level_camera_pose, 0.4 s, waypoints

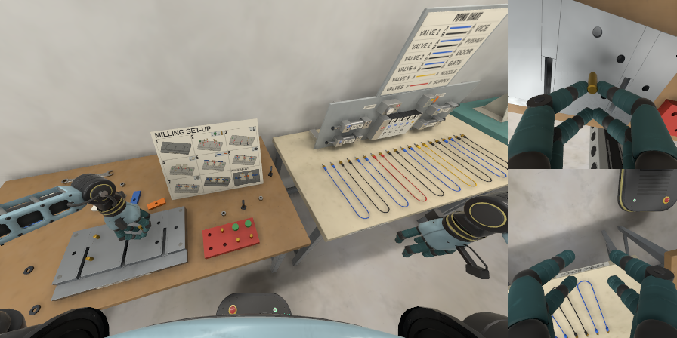R 450 506 141, 0 100 0, -100 0 0, 40, tips 19 -28 131, 19 28 131, -19 28 131, -19 -28 131. L -384 574 209, 7 99 -12, 86 0 51, 7, tips 19 11 131, 19 -12 131, -19 -5 129, -19 7 128. Base. Head 0 50. Camera 668, 0 76 65, 100 0 0
R613626285500600500400500500040t500500500i500500500m500500500r500500500 L404644302507599488586500551007t500500500i500500500m500500500r500500500 B500500500 E500500

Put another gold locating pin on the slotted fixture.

R612626285500600500400500500040 L377644306507599488586500551000t500492496i500512494m500506498r500495497
